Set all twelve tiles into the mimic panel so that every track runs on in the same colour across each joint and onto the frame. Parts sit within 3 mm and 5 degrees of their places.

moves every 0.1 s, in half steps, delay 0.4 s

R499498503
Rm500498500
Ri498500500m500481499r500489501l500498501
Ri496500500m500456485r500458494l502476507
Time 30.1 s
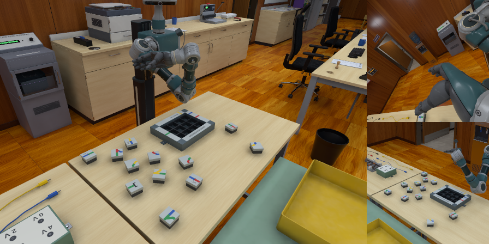C532 R455582493425526439439507579096t515488623i521606624m504606625r487607622l472604602e504637548

R500500504i495500500m502446462r502437467l506446496
Rm502461457r503451448l507440468
Ri498500500m502484471r502479458l505464455
Rl501490466
Rm500499494l500501485
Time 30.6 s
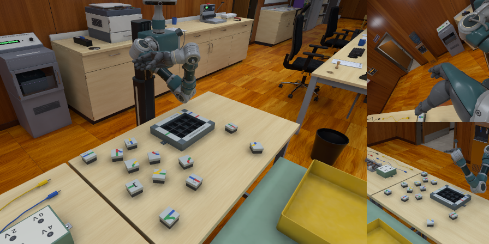C532 R455582493425526439439507579091t515488623i519605624m504582622r487588622l472596606e504637548

Rm500500495r500500498
Rr500500498l500501497
R499496503r500500498
R498494501496498500500r500500498e494502492
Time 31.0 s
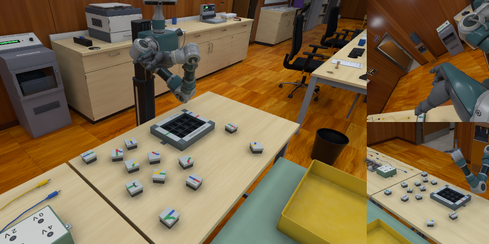C532 R455582493425526439439507579071t515488623i515605624m506544579r490539571l479538566e504637548

R496490502494498501500e490506485
R496488500494496501500r500501499l501500500e486508480
R497486499492496502500r500501499e484506477
R496482497490494503500e477508472
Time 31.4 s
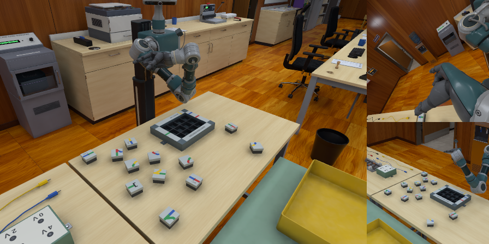C532 R455582493425526439439507579072t515488623i515606624m506544574r490539568l478539560e504637548

R496478497488492504500e474508466
R498474496487492505500e469508462
R500472496485490505500e466510459
R503470496486488507500e459510456
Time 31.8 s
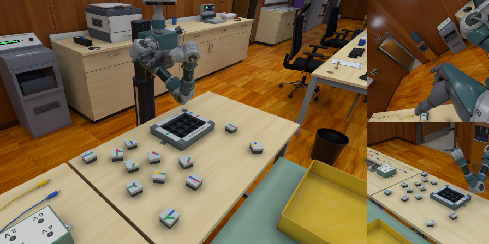C532 R455579492426522437437510577072t515488623i515606624m506544574r490540567l479539559e502638544

R504468495486486512500e454510454
R509466495485484514500e447510453
R513466495487480518500e441508449
R519466497489480522500e435506448
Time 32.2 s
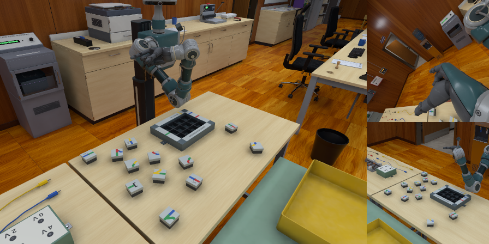C532 R455574490429514431432515572072t515488623i515606624m506544574r490540567l479539559e496640537

R525468496489480526500e431502448
R529472496490478530500e422500448
R533476499490480534500e416498449
R534480505489484539500e408494452
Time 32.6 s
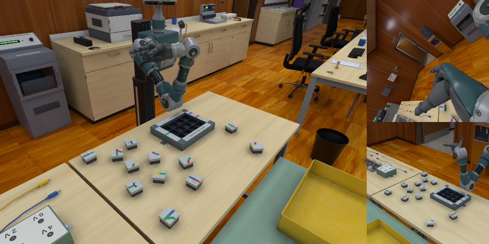C532 R457567488437500422423514562072t515488623i515606624m506544574r490540567l479539559e485642527

R531486513483490542500e401494456
R524494526475496544500e392494463
R515496546459504548500e380492471
R513496574439510551500e370490478
